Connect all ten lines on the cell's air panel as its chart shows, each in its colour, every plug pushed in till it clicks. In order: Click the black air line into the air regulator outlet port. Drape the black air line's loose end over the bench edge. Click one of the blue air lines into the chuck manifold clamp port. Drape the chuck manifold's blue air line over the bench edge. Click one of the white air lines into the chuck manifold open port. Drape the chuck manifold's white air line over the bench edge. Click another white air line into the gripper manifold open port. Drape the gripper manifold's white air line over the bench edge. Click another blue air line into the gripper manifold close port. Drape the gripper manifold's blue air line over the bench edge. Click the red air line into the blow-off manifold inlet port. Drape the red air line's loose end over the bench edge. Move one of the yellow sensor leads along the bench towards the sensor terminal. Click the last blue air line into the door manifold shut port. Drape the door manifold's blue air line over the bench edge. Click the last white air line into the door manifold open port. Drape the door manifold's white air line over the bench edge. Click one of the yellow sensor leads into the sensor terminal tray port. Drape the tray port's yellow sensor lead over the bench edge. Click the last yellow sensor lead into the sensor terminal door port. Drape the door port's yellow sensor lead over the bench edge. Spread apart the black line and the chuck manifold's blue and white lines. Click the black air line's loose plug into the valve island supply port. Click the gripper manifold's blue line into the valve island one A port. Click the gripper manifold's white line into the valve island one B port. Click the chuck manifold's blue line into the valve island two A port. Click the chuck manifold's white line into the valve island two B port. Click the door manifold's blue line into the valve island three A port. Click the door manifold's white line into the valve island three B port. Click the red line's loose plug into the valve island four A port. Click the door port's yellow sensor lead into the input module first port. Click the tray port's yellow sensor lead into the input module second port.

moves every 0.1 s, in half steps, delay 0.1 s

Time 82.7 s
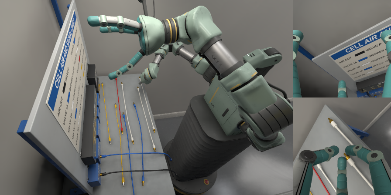C548 R509701481483577562525564427015t500485647i514508647m486508647e555631500 L480550339404517480480500598142t500582647i571459647m429459647e582570305

R486532558510514508500
R493524534508510506500
R497516518
R500508506
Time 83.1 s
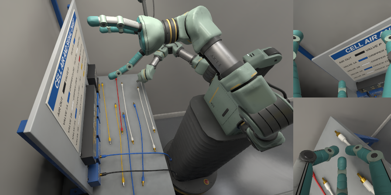C548 R507707491486572568516569429015t500485647i514508647m486508647e556635501 L479550339404518480480500598142t500582647i571459647m429459647e582570305

R504502502
hold
hold
R502496498
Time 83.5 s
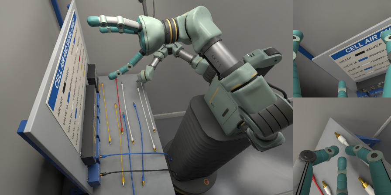C548 R507708492486572568515569430015t500485647i514508647m486508647e556635501 L479550339404517480480500598142t500582647i571459647m429459647e582570305

hold
hold
R502494496
R502494496
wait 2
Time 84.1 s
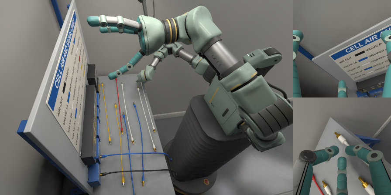C548 R507708491486572568515569430015t500485647i514508647m486508647e556635501 L479550339404517480480500598142t500582647i571459647m429459647e582570305

hold
R502502504
R502510512
R501524524
R499534532
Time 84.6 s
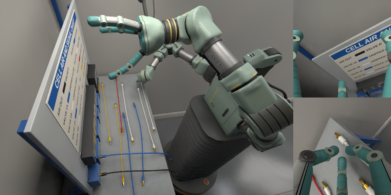C548 R506710493486572568515569430015t500485647i514508647m486508647e556636501 L479550339404517480480500598142t500582647i571459647m429459647e582570305

R499540532
R499536524
R502528514
R502518506
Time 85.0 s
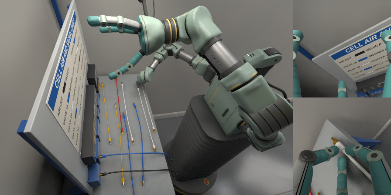C548 R506717498486572568515569430015t500485647i514508647m486508647e557640502 L479550339404517480480500598142t500582647i571459647m429459647e582570305

R504508500
hold
Ri500503501m499503501
hold
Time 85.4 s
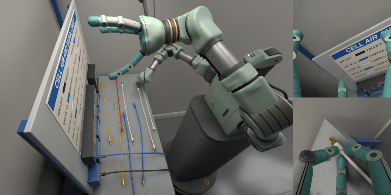C548 R506718498485572568515570430013t500485647i513505646m487505646e557641502 L480550338404517480480500598142t500582647i571459647m429459647e582570305

Ri500504501m499504501
Rt500504500i497502501m503502501
R504504500t500505500i496501501m504501501
R504506500t500505500i496500501m504500501
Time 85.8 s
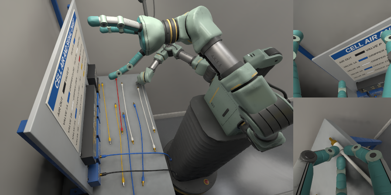C548 R506718498485572568515570430009t500487647i511504646m489504646e557641502 L480550339404517480480500598142t500582647i571459647m429459647e582570305

R504508500t500499500i500502501m504500501
R504510500m505499500
R504512502t500509496i492498496m508498496
R504512502
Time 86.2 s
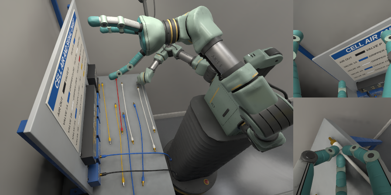C548 R506718498485572568515570430007t500485647i511502646m492502646e557641502 L480550338404517480480500598142t500582647i571459647m429459647e582570305

R504512502
Rm506499497
hold
hold
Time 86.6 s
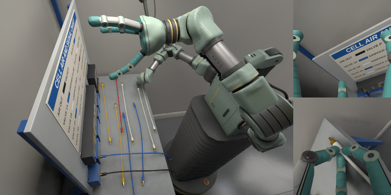C548 R505718498485571569515570431006t500486647i511502646m492502646e557641502 L480550338404517480480500598142t500582647i571459647m429459647e582570305

hold
R506512502
hold
R506508502
R506500502
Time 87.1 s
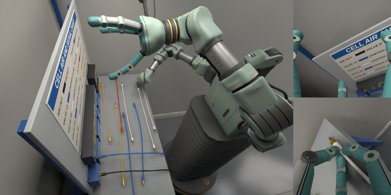C548 R505718498485571569515571431006t500486647i511502646m492502646e557641502 L480550338404517480480500598142t500582647i571459647m429459647e581570305

R506486502
R504470502
R498448496498496500500
R494428490500492500500
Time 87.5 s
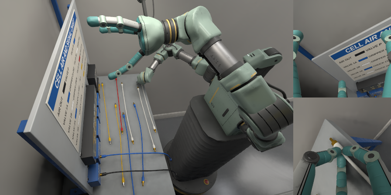C548 R506716499486572568515570430002t500492645i510504646m491503646e558639503 L479550339404518480480501598142t500582647i571459647m429459647e582570305

R485408477500484502500t500502499
R475398471502476502500
R465390465500468502500
R459388461500464500500
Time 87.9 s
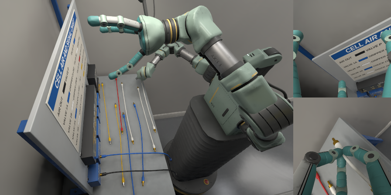C548 R502701495478572566522570432002t500493645i510504646m491503646e561634505 L480550338404517480480500598142t500582647i571459647m429459647e582570305

R455384458500460500500
R456382456502460502500
R456380456502460502500
R456380454500460502500e498464494
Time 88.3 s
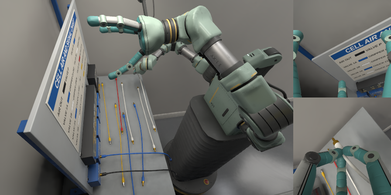C548 R494681488463572559537570439002t500493645i510504646m491503646e562628505 L479550339404517480480500598142t500582647i571459647m429459647e582570305

R456380454500458502500e498460492
R456382454500458502500
R456384450502458502500
R454386448502460502500
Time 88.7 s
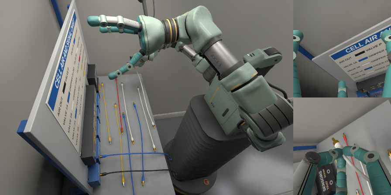C548 R485661480449571548551570450002t500493645i510504646m491503646e562622504 L480550339404517480480500598142t500582647i571459647m429459647e582570305

R454388442502458502500
R454388440502458504500
R454390438502458504500
R454390438502458504500
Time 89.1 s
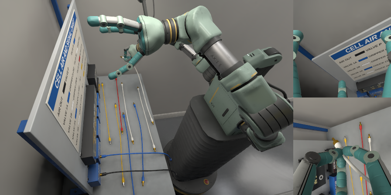C548 R476642470438570535561571464002t500493645i510504646m491503646e559616500 L479550339404517480480500598142t500582647i571459647m429459647e582570305

R454390436504458502500
R454390436504458502500
R456392436502458504500
R456396434502458504500
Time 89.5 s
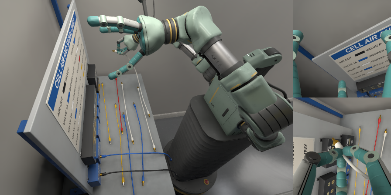C548 R467624459430569519567572482002t500493645i510504646m491503646e553610492 L479550339404517480480500598142t500582647i571459647m429459647e582570305

R464412429502460504500
R475432419502464504500
R491462408502470504500
R506488396502474504500e477490463
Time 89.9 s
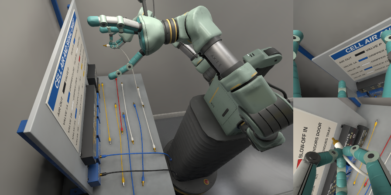C548 R461610446427568503568573498002t500493645i510504646m491503646e549605484 L479550339404517480480500598142t500582647i571459647m429459647e582570305

R518512385500478504500e479494467
R524524379500480504500
R528532377500482502500
R528536377500482502500
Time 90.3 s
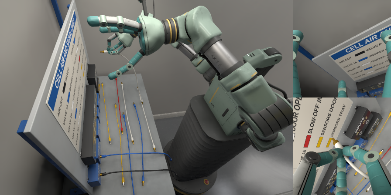C548 R463612426425566493566575507002t500493645i510504646m491503646e545604479 L480550339404517480480500598142t500582647i571459647m429459647e582570305

R528540379500484502500
R526546383500486502500
R528558389500490500500
R526568395500492500500
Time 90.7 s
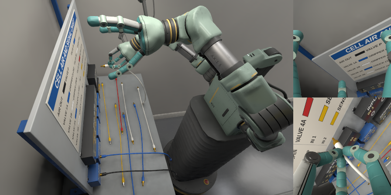C548 R467620405426565487564576513002t500493645i510504646m491503646e540605471 L479550339404517480480500598142t500582647i571459647m429459647e582570305

R526578401
R525586405
R525590407
R525592407
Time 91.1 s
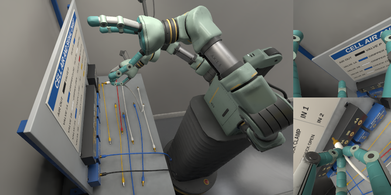C548 R471634388426566485564576515002t500493645i510504646m491503646e535610461 L479550339404518480480500598142t500582647i571459647m429459647e582570305

R525592409
R525592409
R525590411
R523590415498500500500
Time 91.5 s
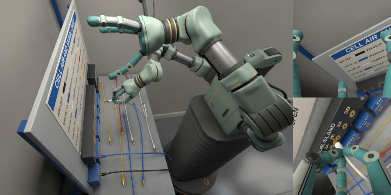C548 R474650372426566485564576515002t500493645i510504646m491503646e530616449 L479550338404518480480500598142t500582647i571459647m429459647e582570305

R521592421
R516594431
R514594438
R512594444500500500500
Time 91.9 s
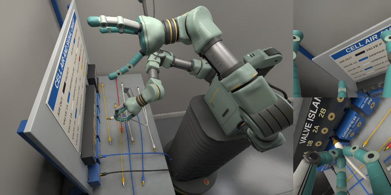C548 R477667359426566484564575514002t500493645i510504646m491503646e526625437 L480550338404517480480500598142t500582647i571459647m429459647e582570305

R510594448
R508592450500500498500
R506590454
R504584456
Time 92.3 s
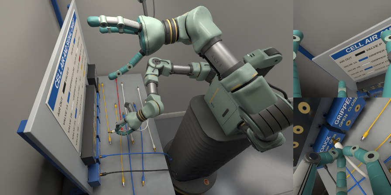C548 R478684350427566485565575514002t500493645i510504646m491503646e526636427 L480550338404518480480500598142t500582647i571459647m429459647e582570305

R495574464
R487562472
R481548481
R478534489
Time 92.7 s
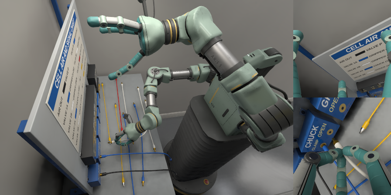C548 R477697343427567485565575515002t500493645i510504646m491503646e526644421 L480550338404518480480500598142t500582647i571459647m429459647e582570305

R482520495
R488512500
R494504500
hold
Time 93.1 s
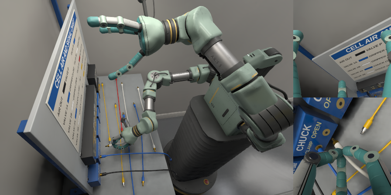C548 R473701342427567485565575515002t500493645i510504646m491503646e527647419 L480550338404517480480500598142t500582647i571459647m429459647e582570305

R502496500500502500500
R502496502
hold
hold
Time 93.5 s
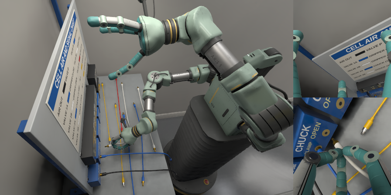C548 R473701342427567485565575514002t500493645i510504646m491503646e527647419 L480550338404517480480500598142t500582647i571459647m429459647e582570305

hold
hold
R504498504
hold
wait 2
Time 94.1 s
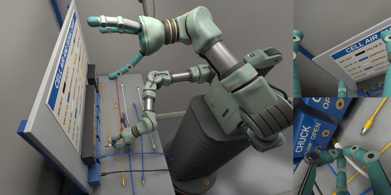C548 R473701342427567485565575514002t500493645i510504646m491503646e527647419 L480550338404517480480500598142t500582647i571459647m429459647e582570305

R498496500498500504500
R494498498498500506500
R486498496498500510500
R482500495498498514500
R482498495498498514500
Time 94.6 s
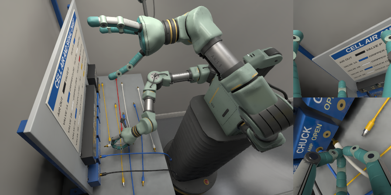C548 R471701342424564485562577513002t500493645i510504646m491503646e527648419 L480550338404517480480500598142t500582647i571459647m429459647e582570305

R488498496498498512500
R494496498
hold
hold
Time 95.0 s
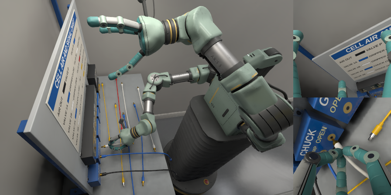C548 R469702341421559483557581513002t500493645i510504646m491503646e527650418 L479550338404518480480500598142t500582647i571459647m429459647e582570305

hold
R502498502
hold
R498498500
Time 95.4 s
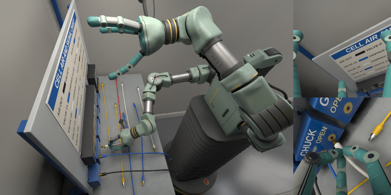C548 R469702341421558483557581513002t500493645i510504646m491503646e527650419 L480550338404517480480500598142t500582647i571459647m429459647e582570305

R492498498
R490498498
R490498498
hold
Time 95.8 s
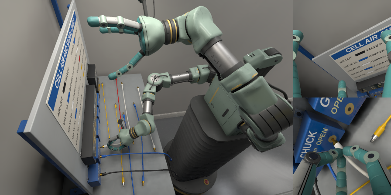C548 R467702341421558483557581513002t500493645i510504646m491503646e527650418 L480550338404517480480500598142t500582647i571459647m429459647e582570305

R498496500
hold
hold
R498496500
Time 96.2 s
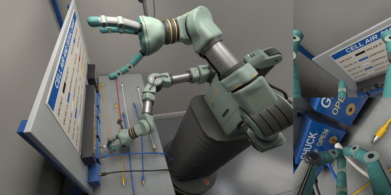C548 R467702341421558483557581513002t500493645i510504646m491503646e527650418 L480550338404517480480500598142t500582647i571459647m429459647e582570305

R494498500
R492498500
R490498502
R488496502i492497496m507497496
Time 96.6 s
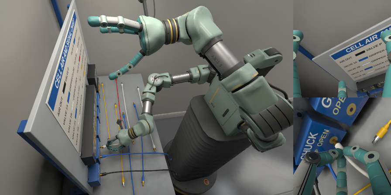C548 R466702340421559483557581513002t500494645i510505646m491504646e527650417 L480550338404517480480500598142t500582647i571459647m429459647e582570305

R486496502t500503499i491496496m508496496
Rt500503498i490495495m509495495
Rt500504498i489494494m510495494
Rt500504498i488493494m511494494
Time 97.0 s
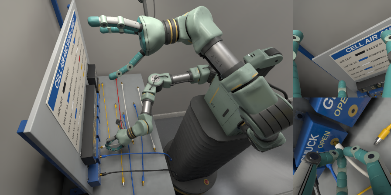C548 R465702340421559483557581513001t500494644i510505646m492505646e528650417 L480550338404517480480500598142t500582647i571459647m429459647e582570305

Rt500505498i487493493m512493493
Rt500506497i486492492m513493492
Rt500507496i485492491m515492491
Ri484491491
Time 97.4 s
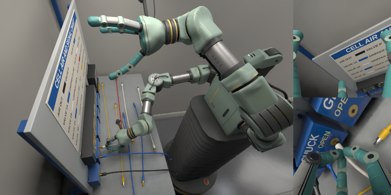C548 R465702340421559483557581513000t500495644i509505646m492504646e528650417 L480550338404517480480500598142t500582647i571459647m429459647e582570305

Rt500505497i487493492m513493492
R498498502t500497500i495497497m505498497
R500498502t500490502i503502500m496503500
R502498502t500489503i505504501m494504501
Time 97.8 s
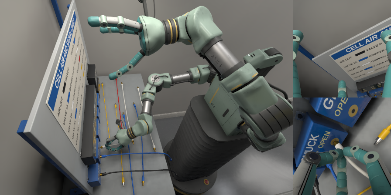C548 R465702340421559483557581513004t500491644i510505646m490505645e528650417 L480550338404517480480500598142t500582647i571459647m429459647e582570305

R504500502500500504500i506504501m494505501
R506500502498500510500t500496501i504503501m496503501
R506502504495500522500
R506504502493502532500e506532500
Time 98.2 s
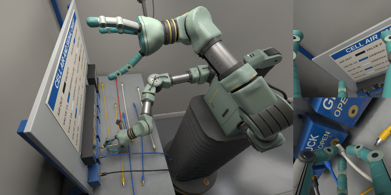C548 R464702340418554482553584512019t500483647i515509647m485509647e528652417 L479550338404517480480500598142t500582647i571459647m429459647e582570305

R506506502491502538500
R504506500491500542500
R504506500491500542500
R504506500491500542500
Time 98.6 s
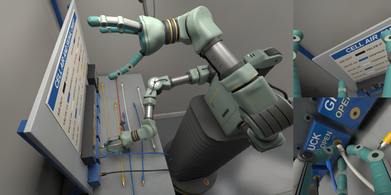C548 R465703340408533481532594507019t500483647i515509647m485509647e529659417 L480550338404517480480500598142t500582647i571459647m429459647e582570305

R504504500491500538500
R504504500493500532500
R504502500495500520500
R504500500498500510500
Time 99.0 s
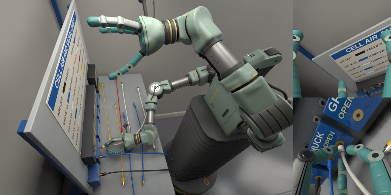C548 R465704340403514480513599502019t500483647i515509647m485509647e532667416 L480550338404518480480500598142t500582647i571459647m429459647e582570305

hold
Rt500501500i499499500m501499500
Rt500505500i495497500m504497500
Rt500505500
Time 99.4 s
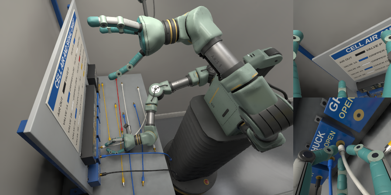C548 R465704340403512480512599502016t500484647i514508647m486508647e532668416 L480550338404517480480500598142t500582647i571459647m429459647e582570305

Rt500505500i495497500m505497500
Rt500505500i495497500m505498500
Rt500505500i495497500m505498500
Rt500507497i491495495m508495496
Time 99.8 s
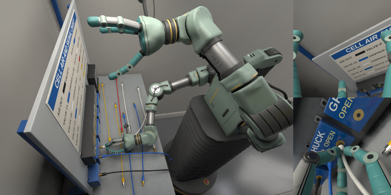C548 R465704340403512480512599502006t500490648i510506648m490506648e532668416 L480550338404517480480500598142t500582647i571459647m429459647e582570305

R498496502t500508496i490494494m510494495
R494492502i489494494
R490492500t500507497i489494494m511494495
R486492502t500508496i488493493m512494494
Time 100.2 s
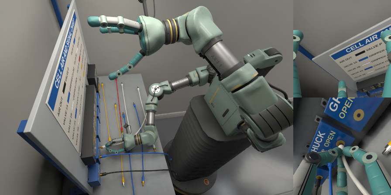C548 R465703340403512479512599502003t500492647i509505648m491505647e532667416 L480550338404517480480500598142t500582647i571459647m429459647e582570305

R484494501t500509496i487492492m513493493
R480494501t500506497i489494494m510495495
R478494501i490494495m509495495
R474494501
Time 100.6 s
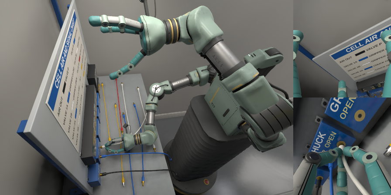C548 R464703340403512479512599502003t500492646i509505647m491505647e532667415 L480550338404517480480500598142t500582647i571459647m429459647e582570305

R472494501
R474494501
R476494503
hold
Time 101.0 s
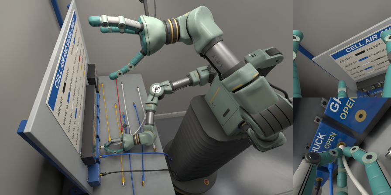C548 R463703340403513479513599502003t500492646i509505647m491506647e532667415 L480550338404517480480500598142t500582647i571459647m429459647e581570305

R476494503
hold
hold
hold
hold
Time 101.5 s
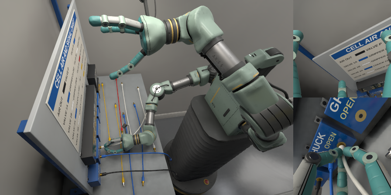C548 R463703340403513479513599502003t500492646i509505647m491506647e532667415 L480550338404517480480500598142t500582647i571459647m429459647e581570306

R484494503
R492496504t500505498
R494496504t500501499i495497497m505497497
R496496504t500494500i502501498m498501499
R498496504t500490500i507504499m494504499
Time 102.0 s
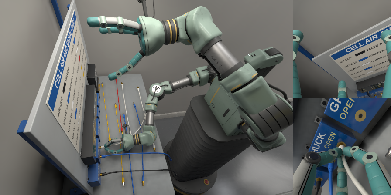C548 R463703340403512479512599502005t500491646i509505647m490506646e532667415 L479550338404518480480500598142t500582647i571459647m429459647e581570305

R500496504t500489501i508505500m493504500
Ri507504501m493504501
R506494500t500498501i503502501m496502501
Rm499501500
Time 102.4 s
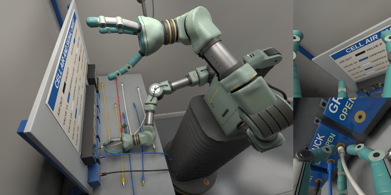C548 R462703340403512480512599502023t500480647i517510647m483510646e532667415 L479550338404517480480500598142t500582647i571459647m429459647e582570305

Rt500501500m501500500
hold
hold
R504498502500506496500
R510498502500510488500
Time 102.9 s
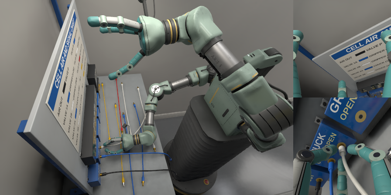C548 R463703340403512480512599502022t500481647i517510647m483510646e532667415 L480550338404517480480500598142t500582647i571459647m429459647e582570305

R516500503501518480500e503492476
R520500503499524472500e505494472
R520502503499528468500e507494464
R518504505499528466500
